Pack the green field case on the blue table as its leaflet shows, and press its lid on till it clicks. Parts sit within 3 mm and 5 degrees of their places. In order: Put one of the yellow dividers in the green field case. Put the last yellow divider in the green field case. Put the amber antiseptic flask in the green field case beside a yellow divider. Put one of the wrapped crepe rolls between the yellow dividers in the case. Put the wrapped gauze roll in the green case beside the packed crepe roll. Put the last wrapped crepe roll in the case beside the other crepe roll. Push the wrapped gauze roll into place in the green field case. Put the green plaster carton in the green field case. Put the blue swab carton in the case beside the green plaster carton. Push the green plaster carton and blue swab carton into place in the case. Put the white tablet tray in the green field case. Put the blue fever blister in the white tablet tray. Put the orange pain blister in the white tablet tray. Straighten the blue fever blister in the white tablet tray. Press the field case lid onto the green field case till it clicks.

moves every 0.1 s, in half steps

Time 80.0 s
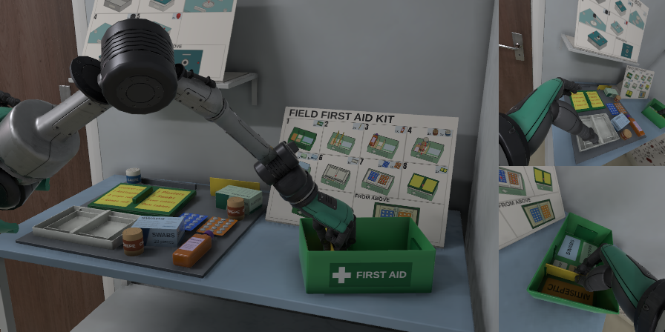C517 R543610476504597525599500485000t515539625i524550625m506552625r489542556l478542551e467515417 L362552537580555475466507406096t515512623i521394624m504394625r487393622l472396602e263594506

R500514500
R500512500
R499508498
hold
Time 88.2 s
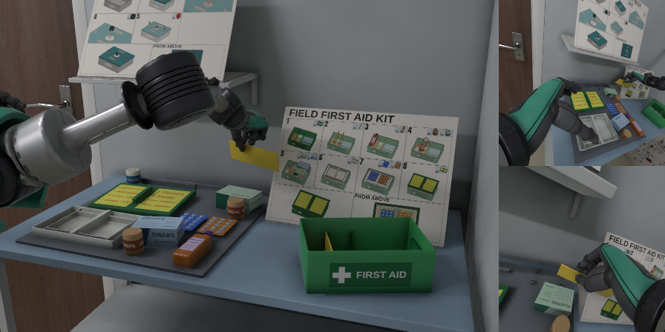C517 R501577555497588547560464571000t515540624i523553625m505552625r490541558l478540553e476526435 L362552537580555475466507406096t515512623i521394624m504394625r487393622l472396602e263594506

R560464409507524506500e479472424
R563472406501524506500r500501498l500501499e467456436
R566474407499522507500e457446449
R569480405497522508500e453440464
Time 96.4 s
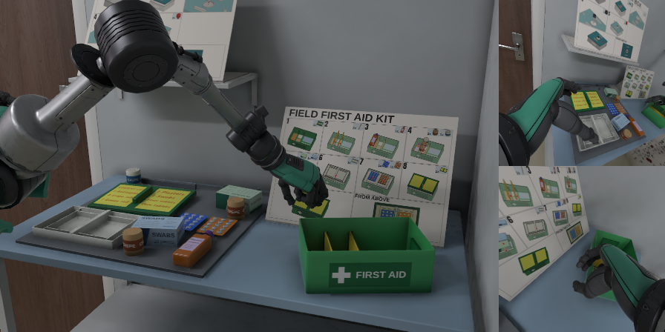C517 R528596506504591541599501487028t515525624i524568626m507569625r490540566l479539560e465509425 L362552537580555475466507406096t515512623i521394624m504394625r487393622l472396602e262593506

R399538534501510530500e507506510
R395538521495510533500e504504509
R395534510489510534500
R393528502480510533500
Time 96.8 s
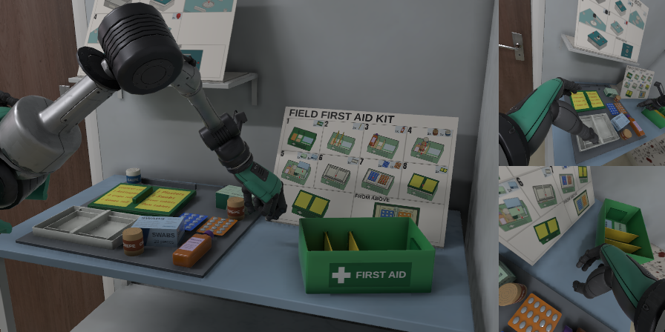C517 R506604510487592537595522478028t515525624i524568626m507569625r490540566l479539560e466510427 L362552537580555475466507406096t515512623i521394624m504394625r487393622l472396602e263594506

R394518497475508531500
R393510496471506528500
R395502497469504525500e502498534
R414504499471502519500
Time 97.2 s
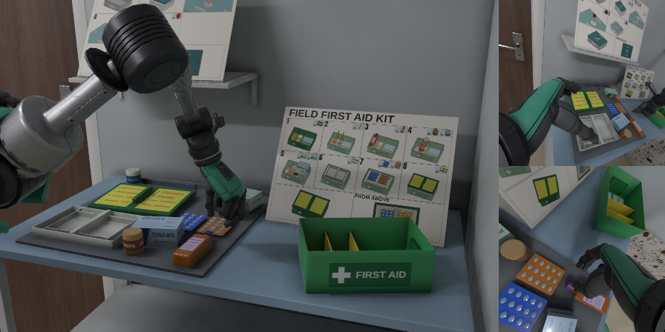C517 R484606509471594520589534468028t515525624i524568626m507569625r490540566l479539560e466510432 L362552537580555475466507406096t515512623i521394624m504394625r487393622l472396602e263593506

R445520500478500510500
R474526501
R492516501496500502500
hold
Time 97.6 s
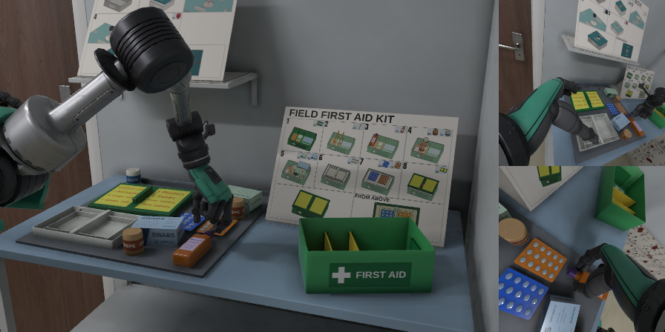C517 R479609509469594513588534466028t515525624i524568626m507569625r490540566l479539560e467511438 L362552537580555475466507406096t515512623i521394624m504394625r487393622l472396602e262593506

hold
hold
R500500500
R500502500
R501512506498498501500
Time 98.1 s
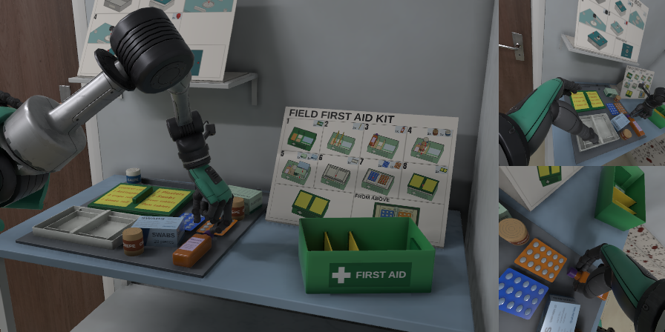C517 R478609509469594513588534466028t515525624i524568626m507569625r490540566l479539560e468512438 L362552537580555475466507406096t515512623i521394624m504394625r487393622l472396602e262593506

R503524512498496501500
R503532512
R502532505
R500526500
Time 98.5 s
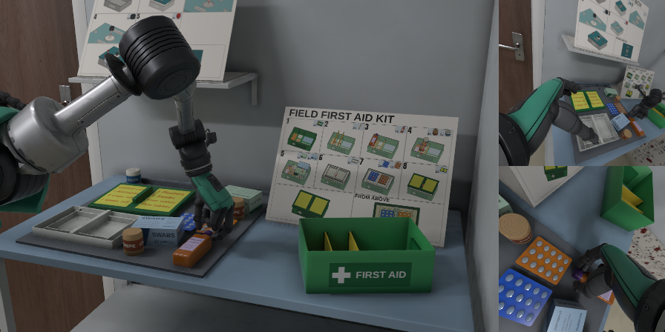C517 R479615511468594511588534467028t515525624i524568626m507569625r490540566l479539560e470515442 L362552537580555475466507406096t515512623i521394624m504394625r487393622l472396602e262593506

R499520498
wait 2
Ri500501500
hold
R497502499501500502500
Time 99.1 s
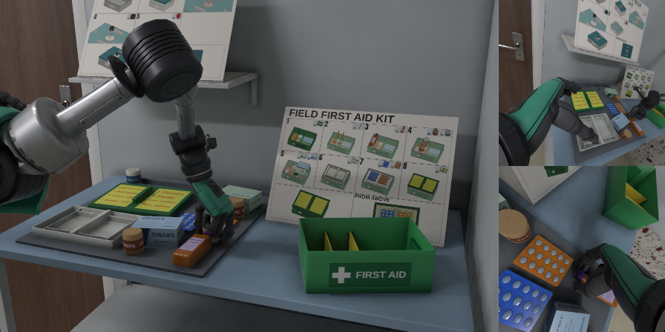C517 R479617510468594512588534467027t515525624i524567625m507569625r490540566l479539560e470516442 L362552537580555475466507406096t515512623i521394624m504394625r487393622l472396602e262593506

R497500499
R498498496i500501500
R497498493501500502500i500501500
R496498491
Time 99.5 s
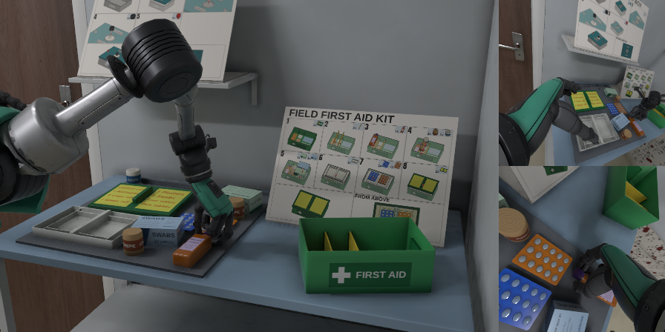C517 R479617510467594512588535467028t515525624i524568625m507569625r490540566l479539560e470516441 L362552537580555475466507406096t515512623i521394624m504394625r487393622l472396602e262593506

hold
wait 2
Rt500502500i500498500m500497500
Rt500504500i500496500m500495500
Rt500504500i500496500m500495500
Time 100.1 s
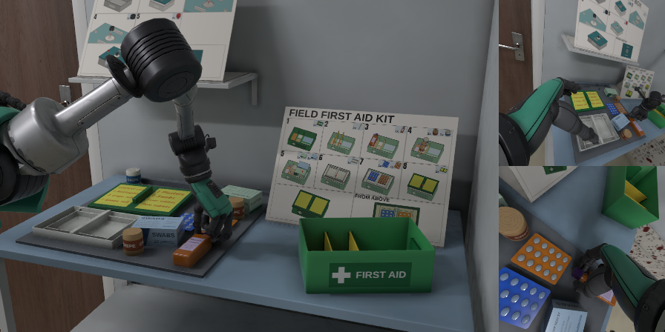C517 R478617509467594512588535467024t515527624i524567625m507566626r490540566l479539560e470515441 L362552537580555475466507406096t515512623i521394624m504394625r487393622l472396602e263593506

Rt500504500i500496500m500494500
Rt500504500i500495500m500494500
R499500498t501505498i500497499m499497498
Rt502520493i499492497m499492495r500500498l500501498
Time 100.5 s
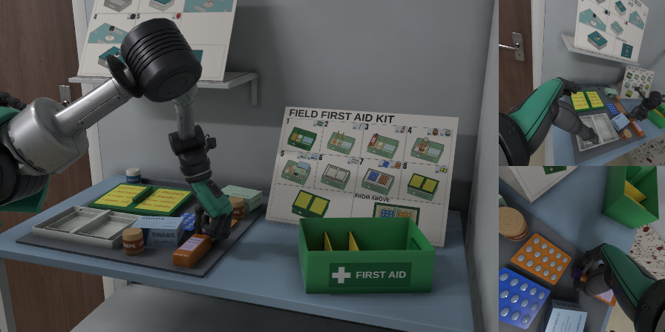C517 R478617509467594512588535467019t515528625i524564626m507562626r490540566l479539560e470515441 L362552537580555475466507406096t515512623i521394624m504394625r487393622l472396602e263593506

Rt504532486i498486494m499486492r500500497l501500497
R500494500t504534485i497484494m499483492l501500497
R503472503i497483494r500500497l501500497
R510446502502498499500r500500497
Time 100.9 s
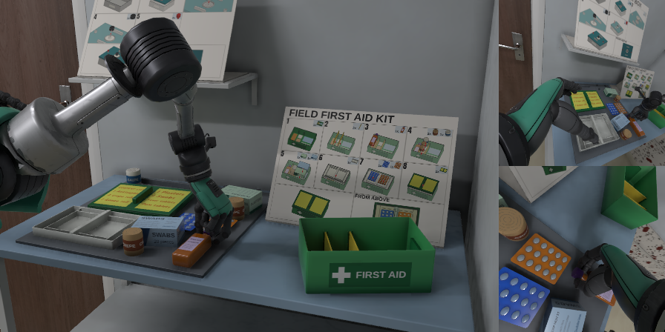C517 R478616509467594512588535467017t514531623i523564625m506562625r490540563l479539556e470515440 L362552537580555475466507406096t515512623i521394624m504394625r487393622l472396602e262593506

R532430494506492499500l500500498e483476453
R558428478511488500500r500500497l500500498e482480436
R578432469511486500500e486490430
R587438465511488500500r500501497l500501498e489498437
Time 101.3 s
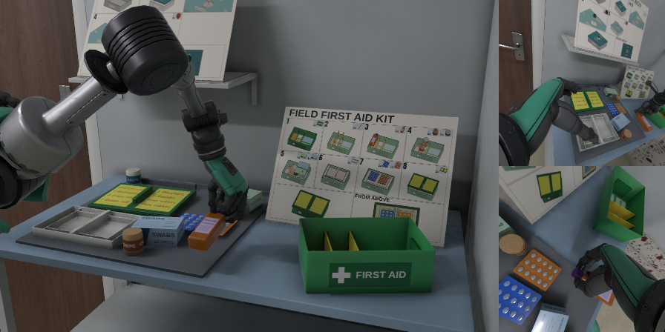C517 R489601506467593516590536476016t514531623i523564625m506562625r490540559l479539554e466511428 L362552537580555475466507406096t515512623i521394624m504394625r487393622l472396602e262593506

R590444466511488500500e492504444
R592444465513488499500e493510450
R591444463514488498500r499501498l500501499e495514450
R591448459518486496500e495520450
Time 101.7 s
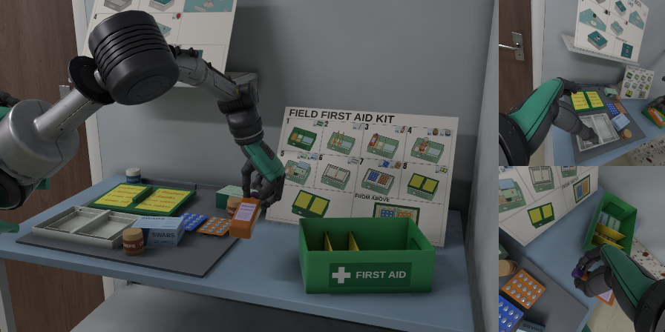C517 R507590499465591522592538487016t514531623i523564625m506562625r490541557l479541552e465513417 L362552537580555475466507406096t515512623i521394624m504394625r487393622l472396602e263594506

R593450458524486494500e499526448
R595458457527486492500e502534451
R595464457528486494500r500502499l500501499e507542457
R589478458525486493500
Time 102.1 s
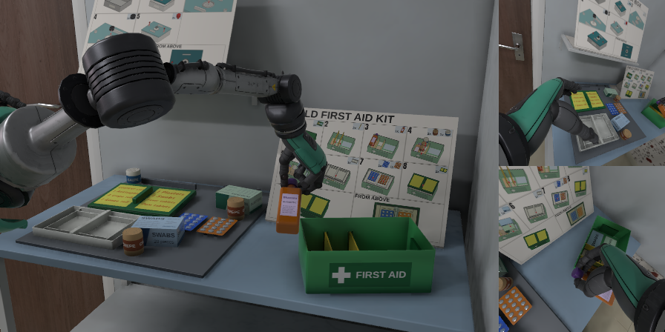C517 R526582491466587535593535503016t514531623i523564625m506562625r490542556l478542551e466520407 L362552537580555475466507406096t515512623i521394624m504394625r487393622l472396602e262593506

R567498468521490493500
R542514481513494494500
R518514492507498497500
hold
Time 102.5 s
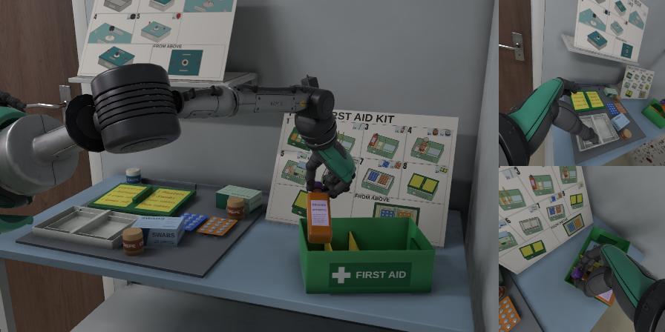C517 R536583487467584542594531512016t514531623i523564625m506562625r490543556l478542551e468527404 L362552537580555475466507406096t515512623i521394624m504394625r487393622l472396602e262593506

R497500499500500500500
hold
R500498500
R500500500497500499500
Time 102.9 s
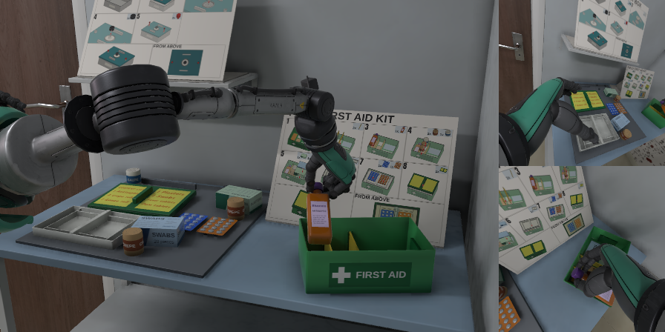C517 R536583487466584542594531512016t514531623i523564625m506562625r490543556l478542551e467527404 L362552537580555475466507406096t515512623i521394624m504394625r487393622l472396602e262593506

R499508503495496498500
R497518503492494497500
R499528503494494496500
R498538501
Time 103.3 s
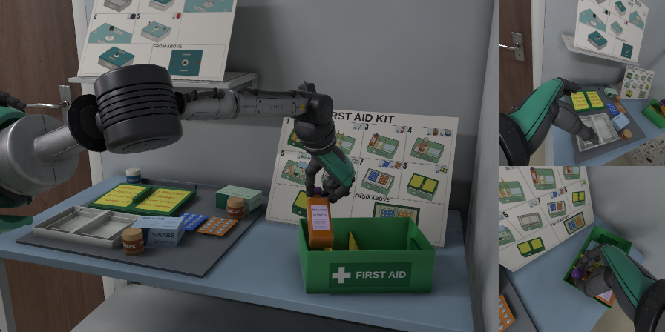C517 R536586487467586538594530514016t514531623i523564625m506562625r490543556l478542551e468527405 L362552537580555475466507406096t515512623i521394624m504394625r487393622l472396602e262593506

R498544501
R499544498
R499542498
R499542498
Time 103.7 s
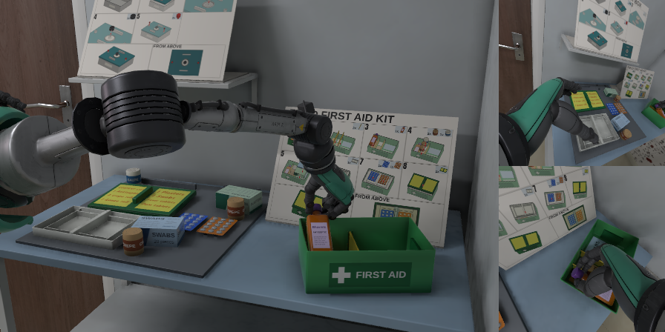C517 R536596487467586538594530515016t514531623i523564625m506562625r490543556l478542551e469529405 L362552537580555475466507406096t515512623i521394624m504394625r487393622l472396602e262593506

R499542498
R501538497
R501524497
hold
